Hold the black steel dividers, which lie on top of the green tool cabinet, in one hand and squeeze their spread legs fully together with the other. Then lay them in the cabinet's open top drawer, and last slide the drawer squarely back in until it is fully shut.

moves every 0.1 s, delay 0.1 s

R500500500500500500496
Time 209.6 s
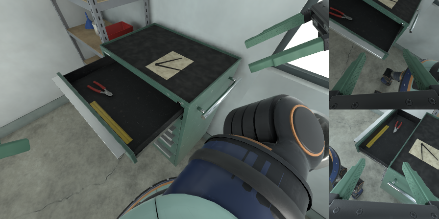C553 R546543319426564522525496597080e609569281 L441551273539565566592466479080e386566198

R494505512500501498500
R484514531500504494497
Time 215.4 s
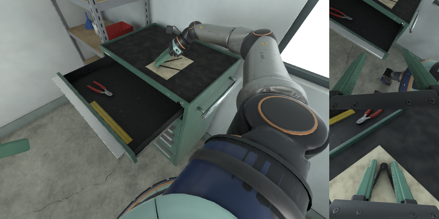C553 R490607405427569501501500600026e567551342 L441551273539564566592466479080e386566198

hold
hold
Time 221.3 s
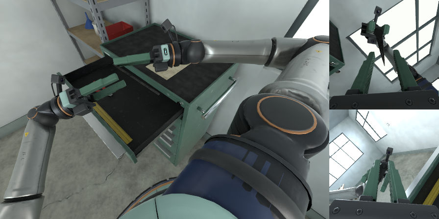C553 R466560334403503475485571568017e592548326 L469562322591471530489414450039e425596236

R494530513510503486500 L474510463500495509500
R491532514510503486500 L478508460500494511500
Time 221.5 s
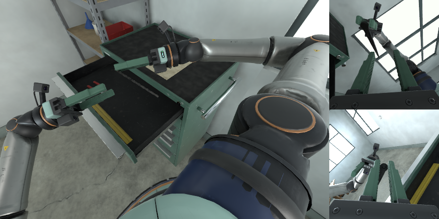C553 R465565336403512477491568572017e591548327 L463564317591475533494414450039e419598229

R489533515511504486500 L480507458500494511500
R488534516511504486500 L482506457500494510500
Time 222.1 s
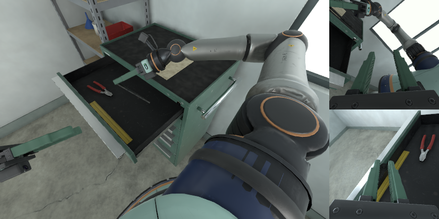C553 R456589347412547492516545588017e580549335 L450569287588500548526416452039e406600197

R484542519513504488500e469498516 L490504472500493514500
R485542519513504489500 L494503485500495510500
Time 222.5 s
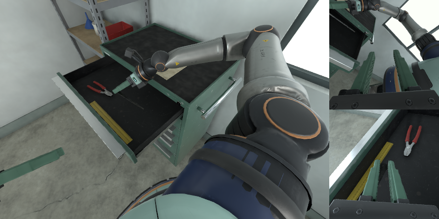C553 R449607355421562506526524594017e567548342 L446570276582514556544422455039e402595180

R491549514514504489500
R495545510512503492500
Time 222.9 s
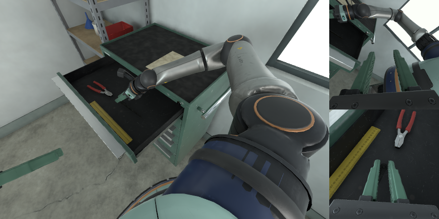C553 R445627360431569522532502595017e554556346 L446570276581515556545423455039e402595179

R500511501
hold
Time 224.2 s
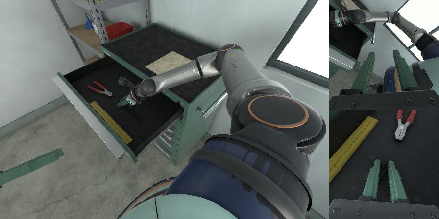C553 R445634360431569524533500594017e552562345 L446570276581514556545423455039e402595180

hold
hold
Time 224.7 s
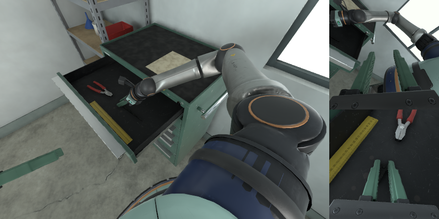C553 R445634360431569524533500594017e552562345 L446570276581514556545423455039e402595180

hold
hold
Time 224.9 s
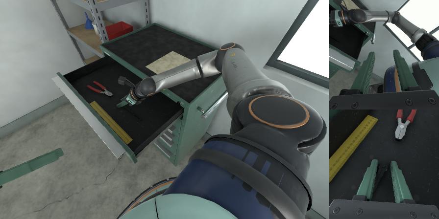C553 R445634360432569524533500594033e552561345 L446570276581514556545423455039e402595180

hold
hold
R497482499
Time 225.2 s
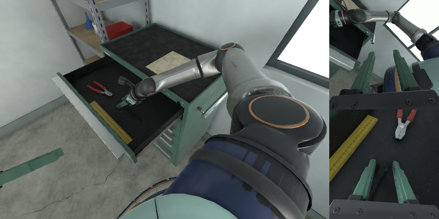C553 R445634360432569524533500594036e552561345 L446570276581514556545423455039e402595180

R494464497501501500500
R487460492503505498500
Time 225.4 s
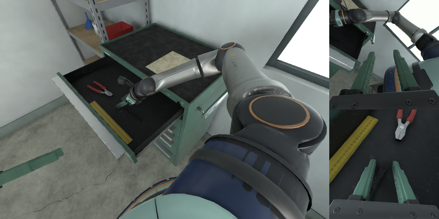C553 R445633360432570524533500594036e552560345 L446570276581514556545423455039e402595180

R479467487505511496500e472494504
R470471482506514496500e456495504
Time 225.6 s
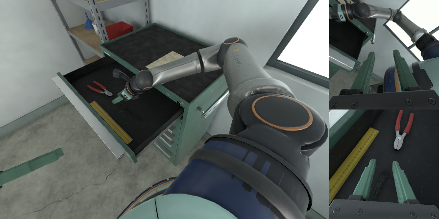C553 R442622359433570527536498593036e551558346 L446570276581514556545423455039e402595180

R465472478507515496490
R464476475506515495500
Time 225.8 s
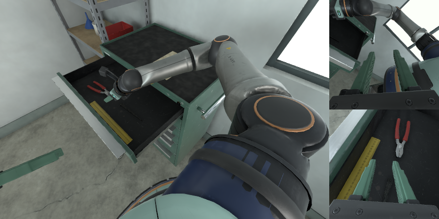C553 R436616355439570537545492589036e542557347 L446570276581514556545423455039e402595179

R462480473506515495484
R461485473506515495500
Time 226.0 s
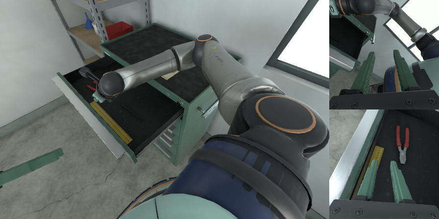C553 R428610350446570547554486583026e528556346 L446570276581514556545423455039e402595180

R461491472506515495483
R463500473506516494500
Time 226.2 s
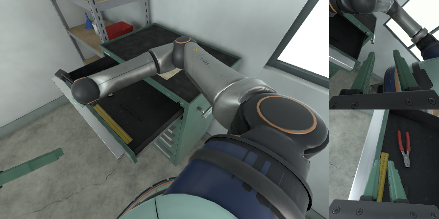C553 R419606344454569556563481575015e512556342 L446570276581514556545423455039e402595180

R467509474506516493500
R476524481505516493500
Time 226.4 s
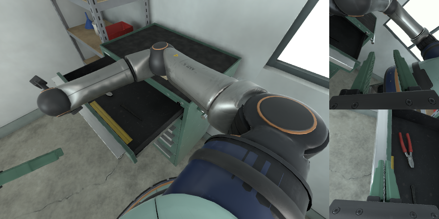C553 R413605340461568562569476569002e496556333 L446570276581515556545423455039e402595180

R487536490504515494500
R502535503504513495500
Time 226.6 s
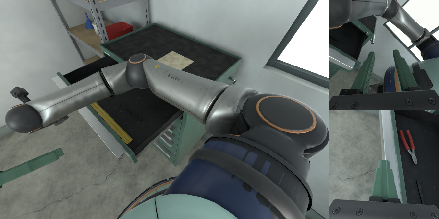C553 R405610334476567570577469556000e485559322 L446570276581514556545423455039e402595180

R513527513503511497500
R519515520501510499500
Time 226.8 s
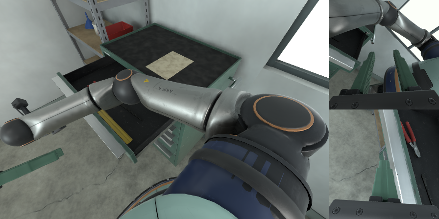C553 R405617334487565574581464546000e479563314 L446570276581514556545423455039e402595180

R523507524500511499500
R533505534500514499500e511493518
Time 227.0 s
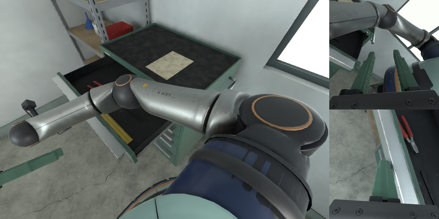C553 R408620338491565576584463541000e480565314 L446570276581514556545423455039e402595180

R538505538499515499500e514491522
R540504540499516499500
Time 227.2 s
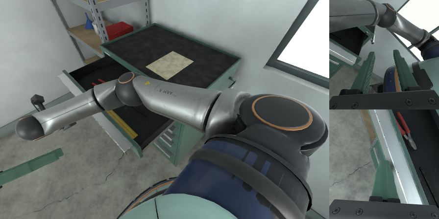C553 R414621344499564577587463532000e482564317 L446570276581514556545423455039e402595180

R539504539499516500500
R538503538499517500500
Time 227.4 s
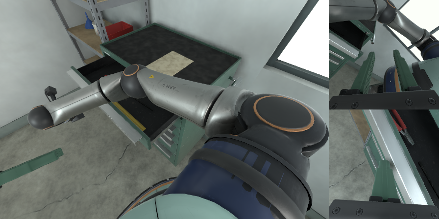C553 R422621352508564576590463522000e485562322 L446570276581514556545423455039e402595180

R539504537499517499500
R539504537500516499500
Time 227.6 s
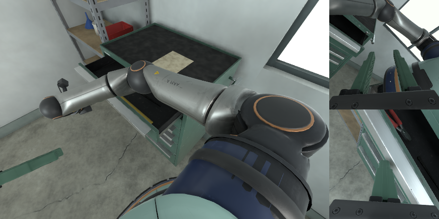C553 R429621360516565574592464511000e488562325 L446570276581514556545423455039e402595180

R539504537500516499500
R536504534499515499500
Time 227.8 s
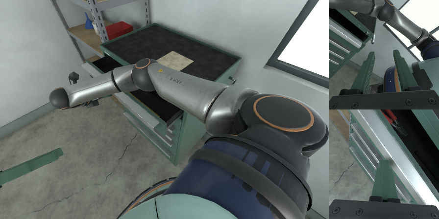C553 R437621368525565572593463500000e491562328 L446570276581514556545423455039e402595180

R534504531499514500500
R528503526500511500500
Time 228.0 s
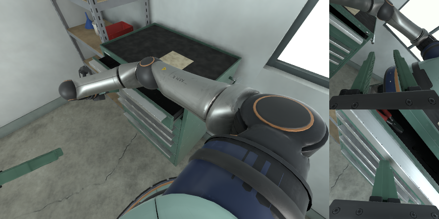C553 R445621375534565568592463490000e494563330 L446570276581514556545423455039e402595180

R524502522500510500500
R515502513499506500500
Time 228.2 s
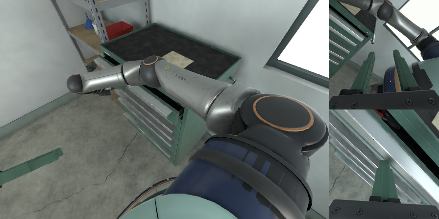C553 R450622380539565565591463482000e495563331 L446570276581514556545423455039e402595180

R506501506
hold
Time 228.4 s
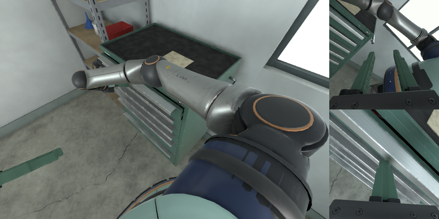C553 R454622383542565563590463478000e496563332 L446570276581514556545423455039e402595180

hold
R500500500
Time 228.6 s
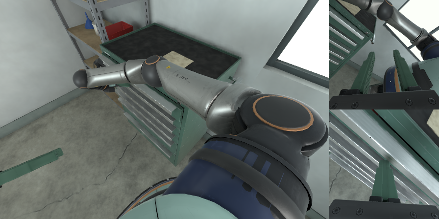C553 R454622384542565563590463478000e496563332 L446570276581514556545423455039e402595180

hold
R501500501
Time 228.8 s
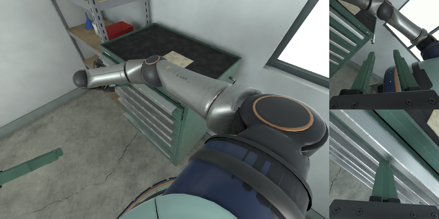C553 R454622384542565563590463478000e496563332 L446570276581514556545423455039e402595180

R502500503
R504500504
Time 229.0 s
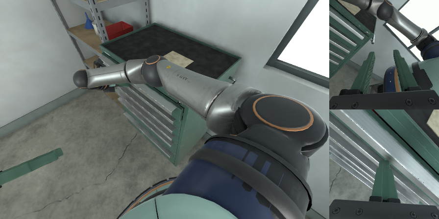C553 R454622384542565563590463478000e496563332 L446570276581514556545423455039e402595180

R505500506
R505500506
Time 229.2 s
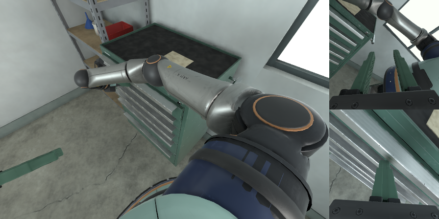C553 R455622385542565563590463478000e497563332 L446570276581514556545423455039e402595180

R505500505
R504500503
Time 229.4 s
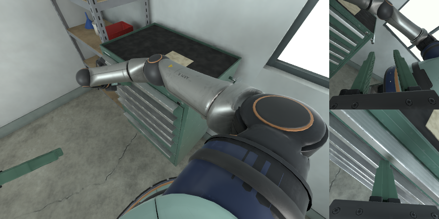C553 R456622386542565563590463478000e498563333 L446570276581514556545423455039e402595180

R504500504
R504500504
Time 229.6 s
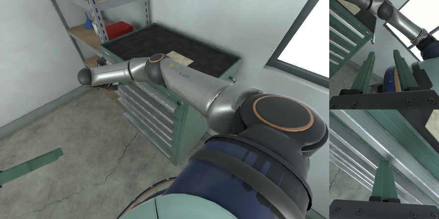C553 R457622387542565563590463478000e499563334 L446570276581514556545423455039e402595180

R505500505
R506500507
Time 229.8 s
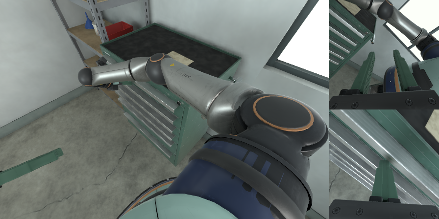C553 R457622387542566563590463478000e499563334 L446570276581514556545423455039e402595180

R508500509
R510500511
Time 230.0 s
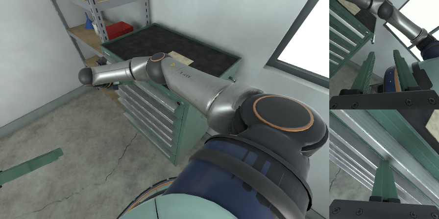C553 R457622387541566562591463479000e500562335 L446570276581514556545423455039e402595180

R500501501500500500500
R500500501501501499500
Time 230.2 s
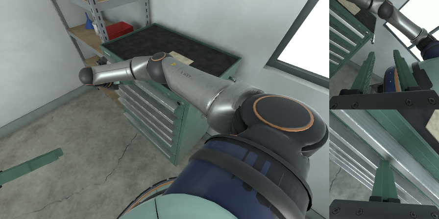C553 R457622387541567562591464479000e500562335 L446570276581514556545423455039e402595180

hold
hold
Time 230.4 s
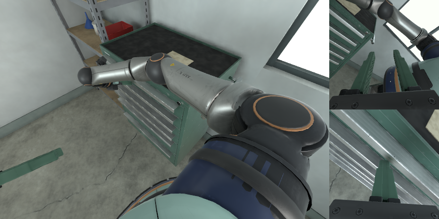C553 R457622387541566562591463479000e499562334 L446570276581514556545423455039e402595179

R501500501
hold
R500499499
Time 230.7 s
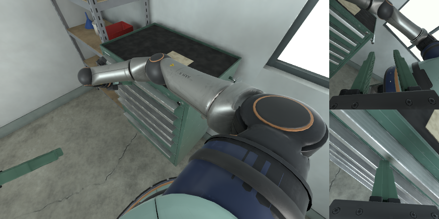C553 R457622387542566562590463478000e499563334 L446570276581514556545423455039e402595180

R491496490501500499500
R479492478501500500525
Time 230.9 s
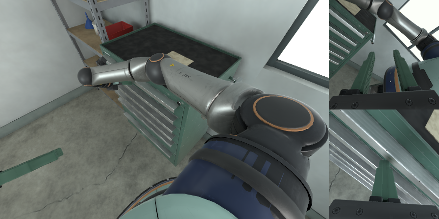C553 R457622386542566563590463478000e499563334 L446570276581514556545423455039e402595180

R471483471500500500500
R471474471500500500540
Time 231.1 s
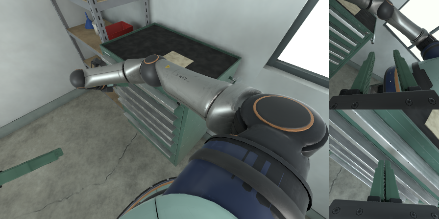C553 R451620381542565563590463478006e495562331 L446570276581514556545423455039e402595180

R477471476500500500540
R482472481
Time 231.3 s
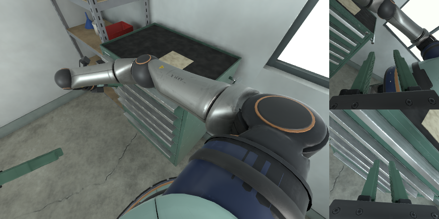C553 R445613375542565563590463478024e490560328 L446570276581514556545423455039e402595180

R490483489
R497494496
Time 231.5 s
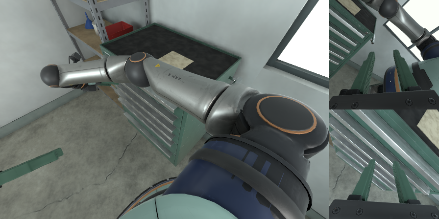C553 R442608371542565563590463478042e487557325 L446570276581514556545423455039e402595180

hold
hold
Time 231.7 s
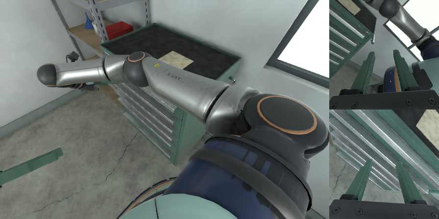C553 R441607371542565563590463478050e487556325 L446570276581514556545423455039e402595180

hold
hold
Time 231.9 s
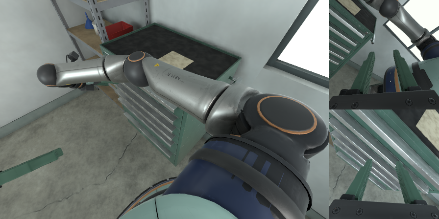C553 R441607371542565563590463478050e487556325 L446570276581514556545423455039e402595180

hold
hold
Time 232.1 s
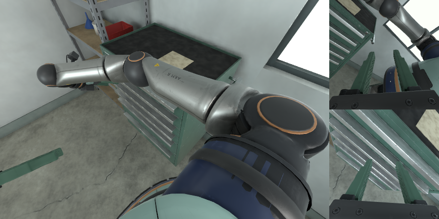C553 R441607371542565563590463478050e487556325 L446570276581514556545423455039e402595180

hold
hold
